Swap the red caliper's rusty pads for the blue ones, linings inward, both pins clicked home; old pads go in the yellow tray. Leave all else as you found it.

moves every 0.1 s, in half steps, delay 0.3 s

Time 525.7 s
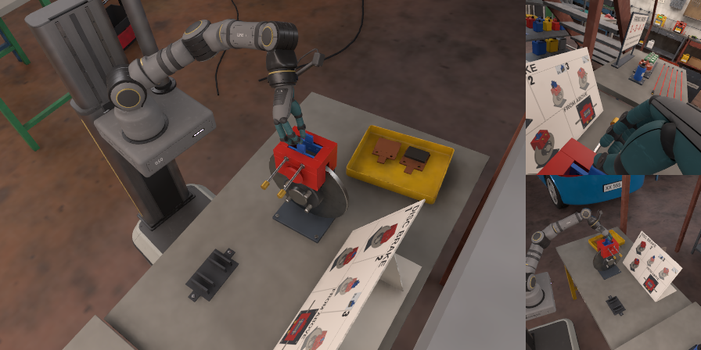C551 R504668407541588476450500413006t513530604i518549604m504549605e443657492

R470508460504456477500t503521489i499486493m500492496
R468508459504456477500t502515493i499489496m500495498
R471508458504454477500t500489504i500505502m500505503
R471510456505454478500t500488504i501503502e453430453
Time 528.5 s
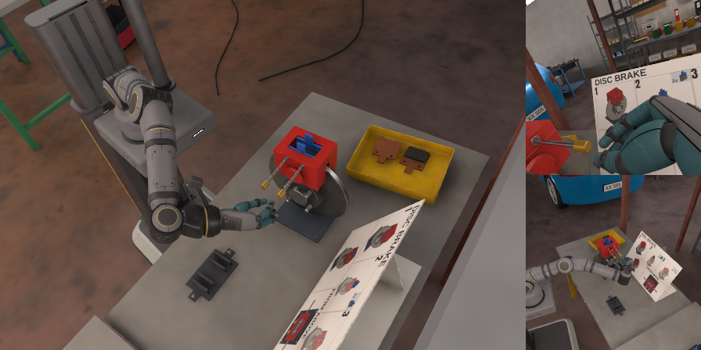C551 R484688375553542574581500441005t513531605i518548606m503548606e419661430

hold
R509500513500498500500
R520500524
R529496537
R531492543
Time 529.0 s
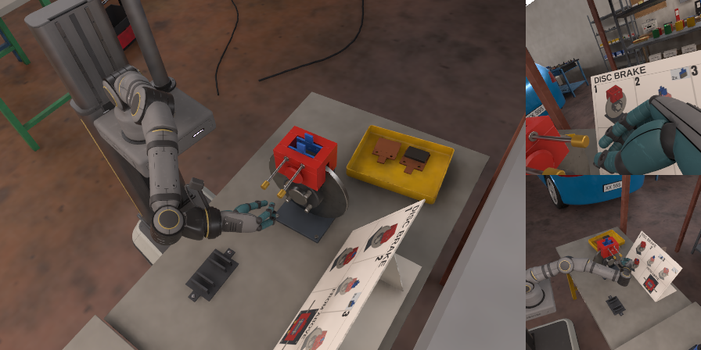C551 R484689375553542574581500442005t513531605i518548606m503548606e420661431

R533490548
R537490554i500501500
R536492551
R538496552
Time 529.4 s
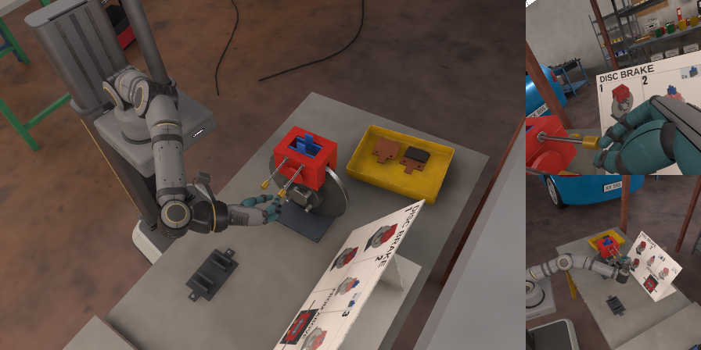C551 R488688380553542574581500442005t513531605i518547606m503548606e423656435

R539498555e523478541
R543498561i501503501e525480542
R537498554i501504501
R530500544i501504501
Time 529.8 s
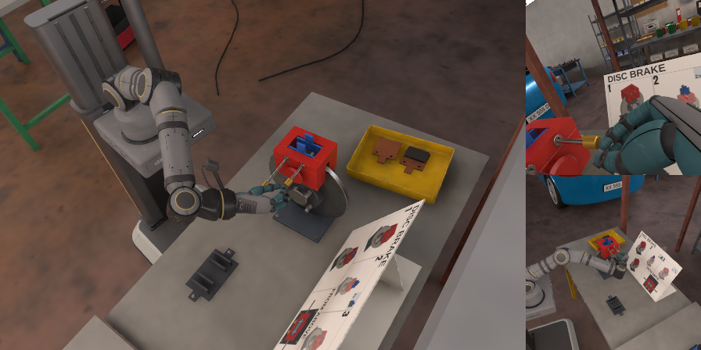C551 R493687387553542573581500441004t513531605i517546604m503548606e426652441

R525500538i501504501
R521500531
Ri501504502
hold
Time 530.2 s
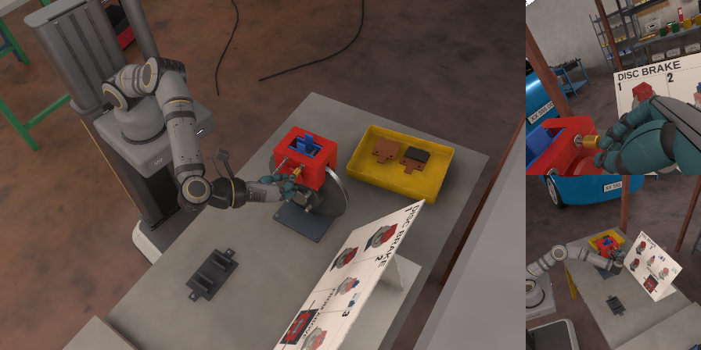C551 R497687393553542574581500441004t513531605i517547604m503548606e428650446

hold
Ri501505502
hold
hold
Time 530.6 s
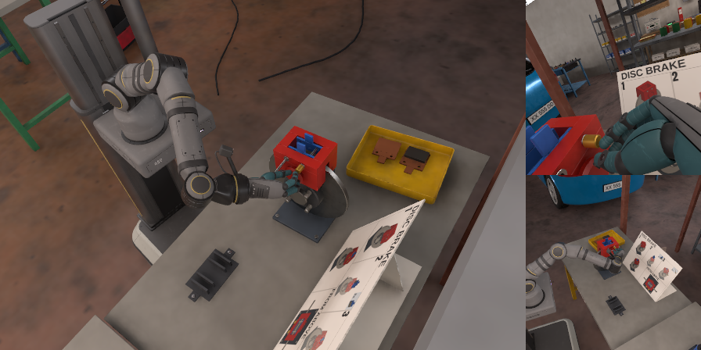C551 R497687394553542573581500441004t513531605i517547605m503548606e428649447

R502498505i502506502
R490498489
R471498463
R450498436i501505501
R436500418i499499500
R433500419i499496499
R441500436i499496499
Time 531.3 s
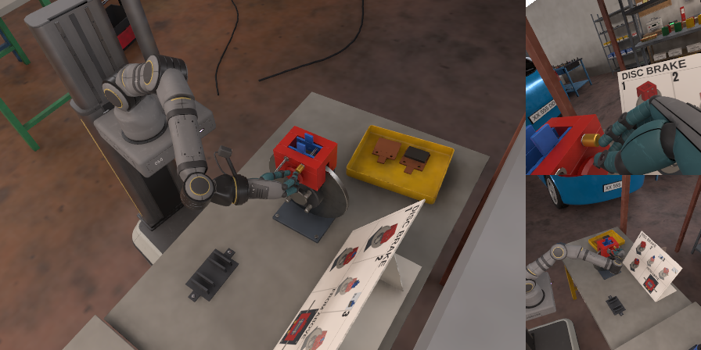C551 R496687392552542574582500442007t513531605i519552607m503548606e427651442

R447502456
R449504486e491500491
R450506508
R454506523
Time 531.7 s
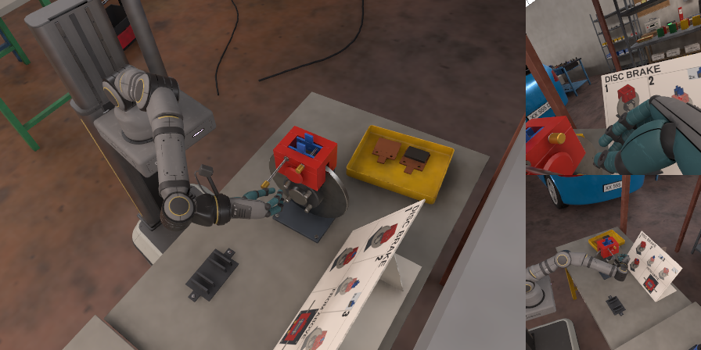C551 R486687380552542574582500442005t513531605i518549606m503548606e421657434

R465506530
R483506534
R501504538
R517498541
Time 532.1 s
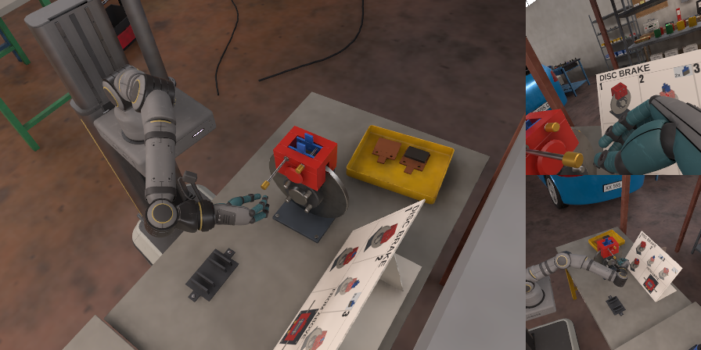C551 R478688380553542574581500442005t513531605i518548606m503548606e421653436

R527492543
R532490545
R538490552e519478541
R535494549
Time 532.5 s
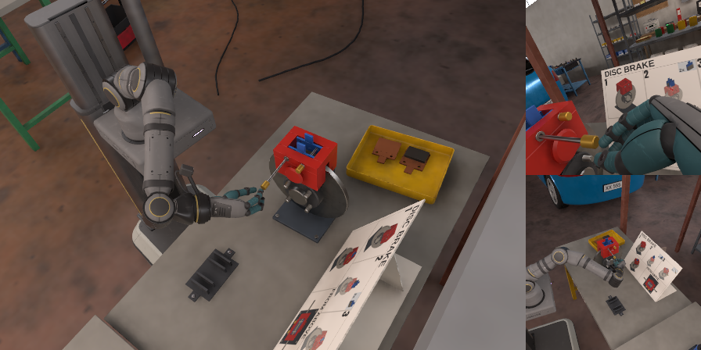C551 R478688386553542574581500442005t513531605i518547605m503548606e423649441

R538496552i500502500
R539498555
R539498555i500504501
R533498548
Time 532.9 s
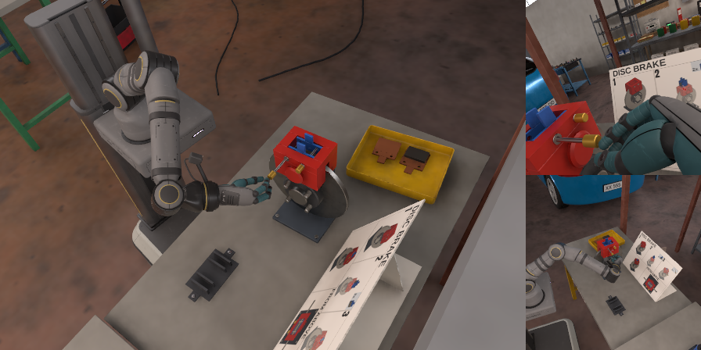C551 R482687392553542573581500441004t513531605i517545605m503548606e425645446

R528498541i501504502
R524500535i501505502
R522500530
Ri501505502
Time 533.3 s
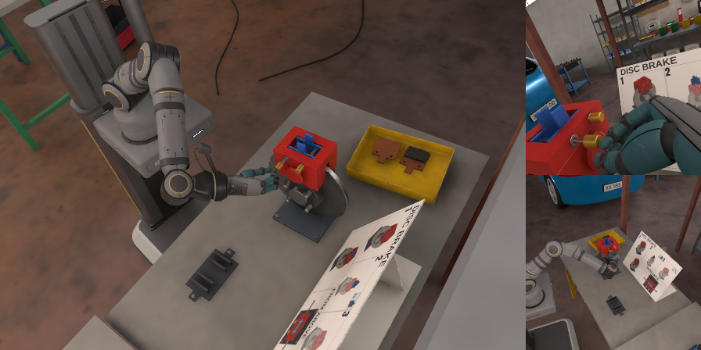C551 R487687399553542573581500441004t513531605i517546604m503548606e426642451

hold
Ri502505502
Ri502506502
hold
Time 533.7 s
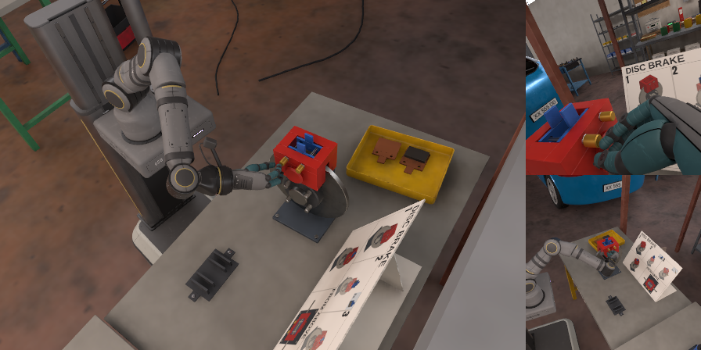C551 R489687401553542573581500441004t513531605i517546605m503548606e426642452

Ri502507502
R510498516
R504496506i502508502
R494494493t500498499i502509502m500502499
R482490477t500493500i502516502m500507500
R469484462t500487500i502523501m500513500
R457474454t500483500i500521498m500515500e489510471
R448462455t500481499i498514498m500518500
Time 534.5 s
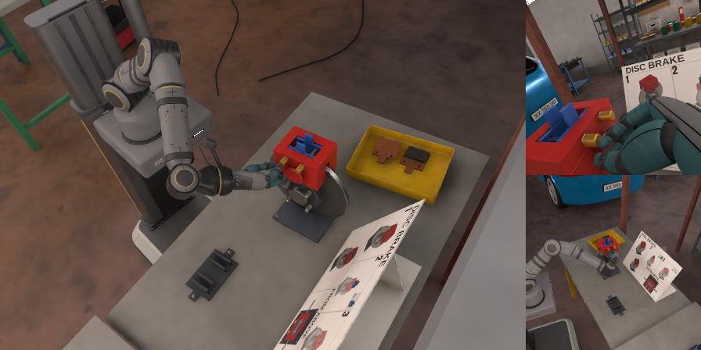C551 R488687400553542574581500442007t513530605i518550605m503549605e426642451

R441448460t500481499i498511499m500518500
R434436461t500481500i499512500m500519500
R429428463t500482499i499511500m500519500
R429428463t500486499i500508500m500514500
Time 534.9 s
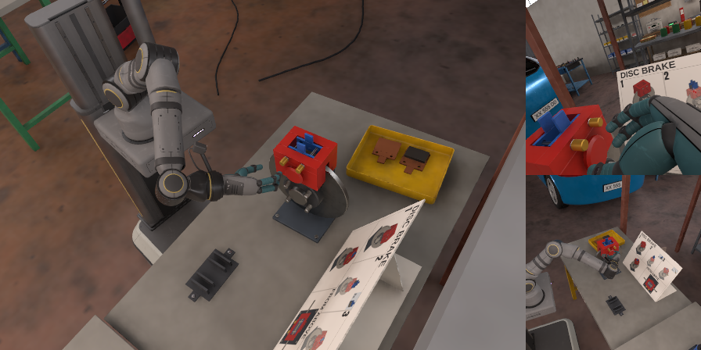C551 R482683394552542574582500442046t513512605i519573605m503567605e423643447

R439438470i500507499
R453454477i500504499
R472472485
hold
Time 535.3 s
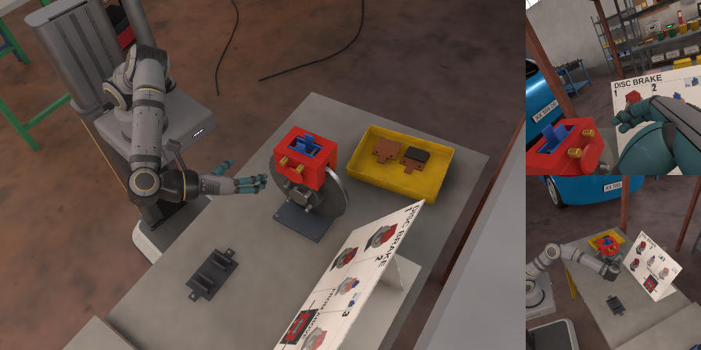C551 R471672388552542574581500442081t513492604i518586605m503588606e418641444

hold
hold
hold
hold
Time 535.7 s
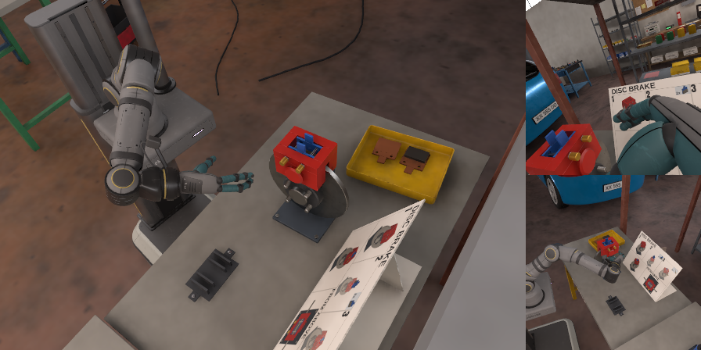C551 R467667385552542574582500442081t513489603i518589604m503589606e416640442

hold
hold
hold
hold
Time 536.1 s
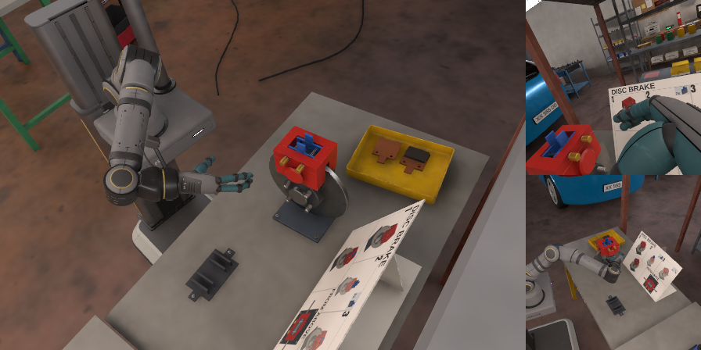C551 R467667385552542574582500442081t513489603i518589604m503590606e416640442

hold
hold
hold
hold
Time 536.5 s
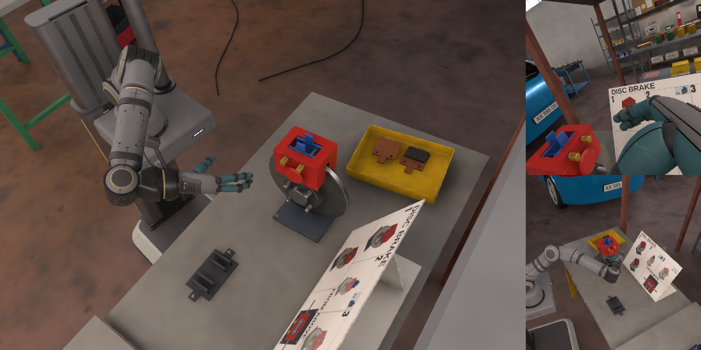C551 R467667385552542574582500442081t513489603i518589604m503590606e416640442

done
